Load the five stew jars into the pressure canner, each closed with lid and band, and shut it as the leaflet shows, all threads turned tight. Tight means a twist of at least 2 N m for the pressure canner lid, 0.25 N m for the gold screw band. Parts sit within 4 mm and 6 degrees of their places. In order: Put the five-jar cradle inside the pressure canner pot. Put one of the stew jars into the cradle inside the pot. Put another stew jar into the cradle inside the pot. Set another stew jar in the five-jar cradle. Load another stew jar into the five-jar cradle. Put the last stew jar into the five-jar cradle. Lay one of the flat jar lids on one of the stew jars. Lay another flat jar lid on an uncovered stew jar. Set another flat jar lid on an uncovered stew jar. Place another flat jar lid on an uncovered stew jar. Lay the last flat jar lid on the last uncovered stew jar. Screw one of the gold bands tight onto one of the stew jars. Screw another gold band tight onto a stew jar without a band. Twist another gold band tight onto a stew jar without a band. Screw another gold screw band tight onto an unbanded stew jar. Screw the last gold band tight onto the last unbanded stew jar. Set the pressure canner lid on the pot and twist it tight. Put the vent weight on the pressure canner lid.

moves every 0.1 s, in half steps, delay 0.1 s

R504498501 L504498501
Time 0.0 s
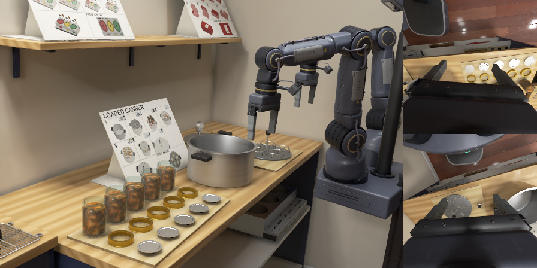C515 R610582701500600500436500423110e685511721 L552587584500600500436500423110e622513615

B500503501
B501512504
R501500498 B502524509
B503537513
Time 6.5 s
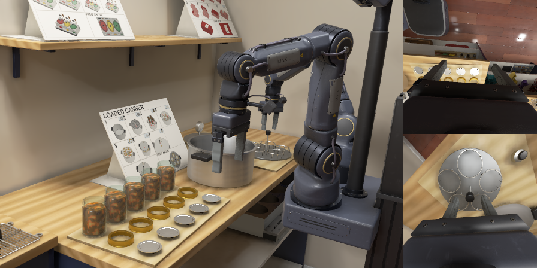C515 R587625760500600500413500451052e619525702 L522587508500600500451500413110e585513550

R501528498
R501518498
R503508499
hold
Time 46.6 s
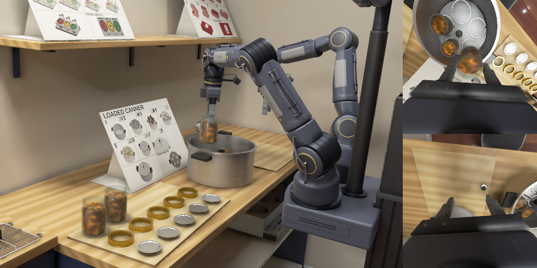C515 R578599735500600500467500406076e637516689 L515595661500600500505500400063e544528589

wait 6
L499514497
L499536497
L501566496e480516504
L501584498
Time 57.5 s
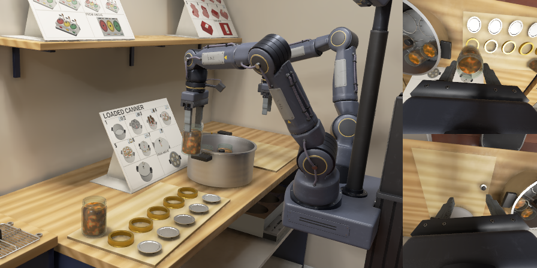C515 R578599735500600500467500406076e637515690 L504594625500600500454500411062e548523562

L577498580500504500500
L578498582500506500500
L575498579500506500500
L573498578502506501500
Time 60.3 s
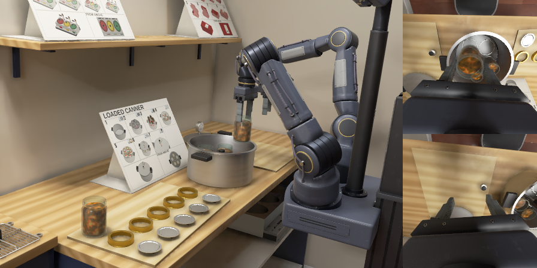C515 R578599735500600500467500406076e637515689 L548596674500600500445500417062e548527597

L499564497
L501586498
L501594496
L501588496e477528520
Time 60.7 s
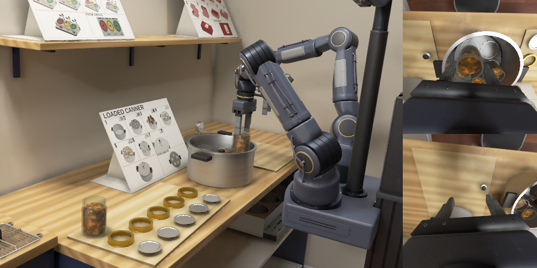C515 R578599735500600500467500406076e637515689 L547614674500600500445499417062e545531600

L501566496
L501548496
L501536496
L501530496
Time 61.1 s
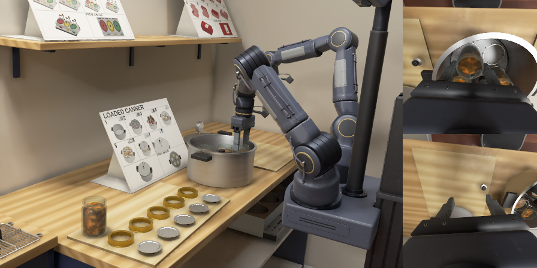C515 R578599735500600500467500406076e637516689 L547626674500600500445499417062e542535603

L501522498
L501516498
hold
hold
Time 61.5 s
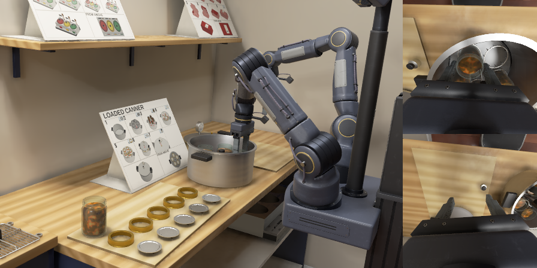C515 R578599735500600500467500406076e637515689 L547630674500600500445500417062e541536604

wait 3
L501502496500500500512
hold
hold
L501500498
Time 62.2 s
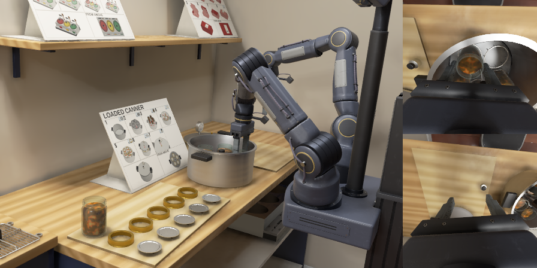C515 R578599735500600500467500406076e637516689 L547630674500600500445500417073e541536604

hold
hold
L501488496
L501472498
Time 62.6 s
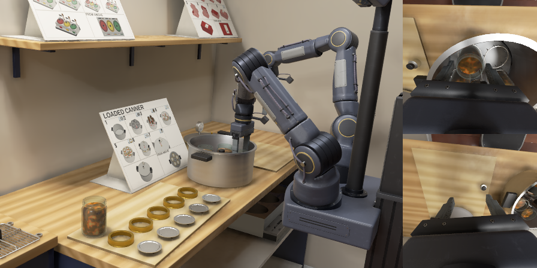C515 R578599735500600500467500406076e637516689 L547630674500600500445500417074e541536604

L499444496
L495418488
L478414470502498501500
L456434442501494503500
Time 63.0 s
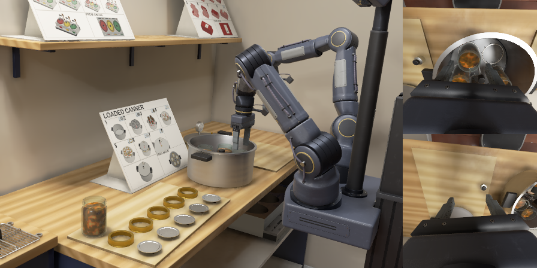C515 R578599735500600500467500406076e637516689 L546617673500600500445500417074e544531597

L438466419501492503500e496478421
L432488413501490503500e494486420
L429500408501490503500e498488422
L429504408501490503500
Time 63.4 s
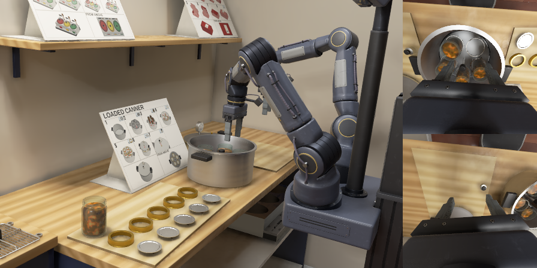C515 R578599735500600500467500406076e637516689 L533611657498600502450500413074e544526580

L431504408501490503500
L428504405501490504500
L429504408501490504500
L430504410501492503500
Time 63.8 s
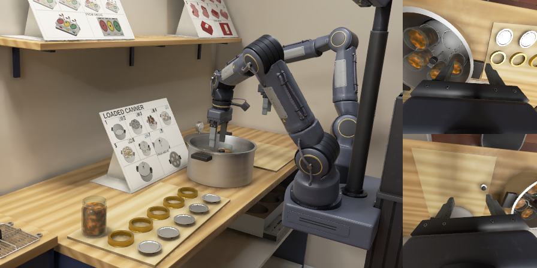C515 R578599735500600500467500406076e637516690 L518612637496600503456500410074e547524566

L430504410501492503500
L429504408501492504500
L430506410501492504500
L429508408501494504500
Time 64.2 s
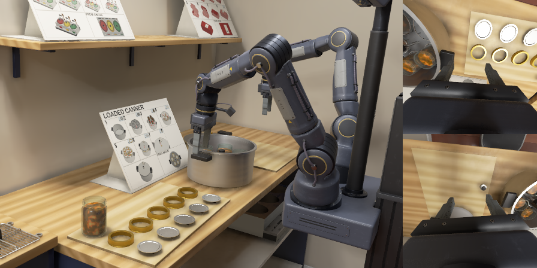C515 R578599735500600500467500406076e637516689 L503613618493600503462500408074e550523558

L430508410501494504500
L427508407499494504500e490512472
L428508409499494502500
L430508410501494503500
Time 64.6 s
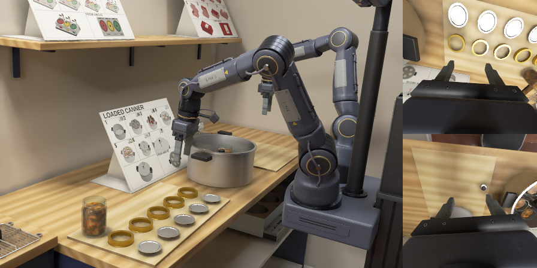C515 R578599735500600500467500406076e637515690 L488615600491600503466500406074e549526552

L429508408501494504500
L429508408501494504500
L431510408501494504500
L430508410501494504500
